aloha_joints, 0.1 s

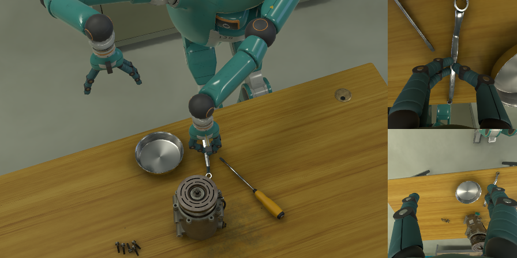R joints -56 102 108 106 -68 108 115, 356 -452 273, 0 0 -100, 0 100 0, 126, tips 0 -75 146, 12 74 147, -12 74 147. L joints 122 -15 -76 18 -92 87 -40, 498 -222 23, 0 4 -100, -15 -99 -3, 0, tips 0 8 143, 12 -6 145, -12 -9 146. Torso joints 372. Camera 1522 -479 1729, -54 12 -83, 28 96 -4
[2.125, -0.257, -1.324, 0.320, -1.609, 1.512, -0.701, 0.00, 0.000, 0.008, 0.143, 0.012, -0.006, 0.145, -0.012, -0.009, 0.146, -0.985, 1.780, 1.877, 1.851, -1.193, 1.881, 2.013, 1.00, 0.000, -0.075, 0.146, 0.012, 0.074, 0.147, -0.012, 0.074, 0.147, 0.372]

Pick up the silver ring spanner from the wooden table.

[2.118, -0.241, -1.327, 0.357, -1.611, 1.513, -0.682, 0.20, 0.000, 0.023, 0.145, 0.012, -0.021, 0.147, -0.012, -0.021, 0.146, -0.985, 1.780, 1.877, 1.850, -1.193, 1.882, 2.013, 1.00, 0.000, -0.075, 0.146, 0.012, 0.074, 0.147, -0.012, 0.074, 0.147, 0.372]
